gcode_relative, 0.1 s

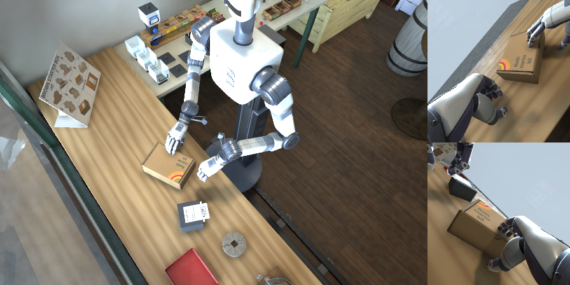R 403 -47 873, 39 17 -91, 83 36 42, 77, tips 15 3 125, 21 94 125, 4 96 125, -12 91 122, -28 92 108. L 379 187 928, 0 0 -100, -93 37 0, 27, tips 16 -26 123, 21 -66 124, 4 -69 124, -13 -73 122, -27 -76 109. Base. Camera 759 661 2244, -33 -39 -86, -77 63 2

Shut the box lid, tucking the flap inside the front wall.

T1 G91 G1 X0.0 Y0.0 Z0.0 A0.0 B0.0 C0.0 S72.3
T1 M100 (middle) 0.0 -1.8 -0.1
T2 G91 G1 X0.0 Y0.0 Z0.0 A0.0 B0.0 C0.0 S36.2
